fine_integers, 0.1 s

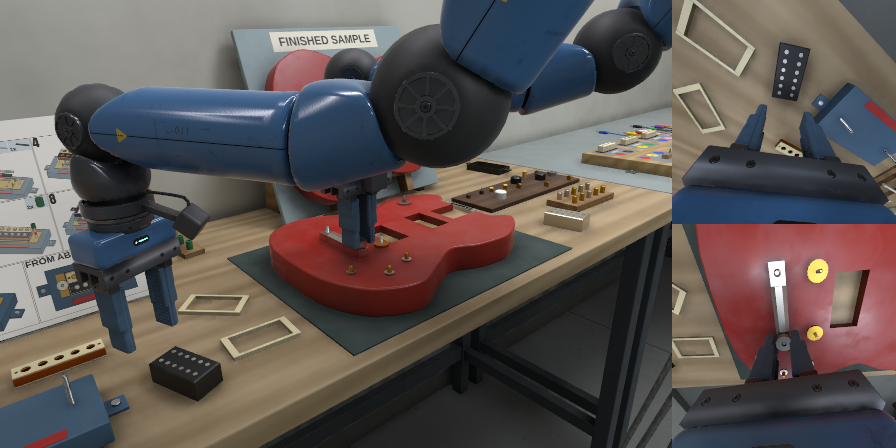R 498 106 78, 0 0 -100, -8 -100 0, 21. L 541 417 59, 0 0 -100, -24 97 0, 48. Base. Camera 58 587 340, 67 -66 -35, -72 -70 -5
49792,10561,7830,31372,-1182,-11,2071,54093,41658,5937,3851,-31161,17,4778,0,0,0

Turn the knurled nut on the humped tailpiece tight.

49720,10558,7798,30407,-7812,-21,1123,54092,41642,5965,3851,-31162,15,4778,-4,-1,0
